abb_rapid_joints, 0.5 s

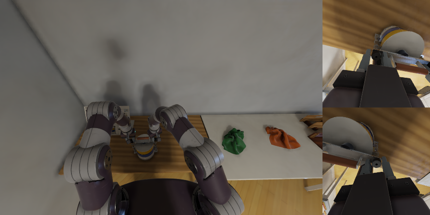R joints -30 45 24 77 0 35 -1, 452 38 211, -1 0 -100, 52 -86 0, 34. L joints 5 30 39 87 0 25 2, 442 222 210, -1 0 -100, 11 -99 0, 34. Torso joints 900. Base. Camera 26 0 960, 72 -1 -70, -2 -100 0
T_ROB_R: MoveAbsJ [-30.1,44.8,24.4,76.6,0.2,34.8,-1.4], vmax, fine, tool0;
T_ROB_R: g_MoveTo 33.6;
T_ROB_L: MoveAbsJ [4.8,30.0,38.5,86.8,-0.5,25.4,1.9], vmax, fine, tool0;
T_ROB_L: g_MoveTo 33.5;
Set_torso [899.7];
Set_base [0.0,0.0,0.0];

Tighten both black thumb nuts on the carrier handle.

T_ROB_R: MoveAbsJ [-30.1,44.7,24.6,76.4,-0.1,34.9,-68.2], vmax, fine, tool0;
T_ROB_L: MoveAbsJ [4.8,29.9,38.5,87.1,-0.2,25.0,68.7], vmax, fine, tool0;
Set_base [-0.1,0.0,0.0];
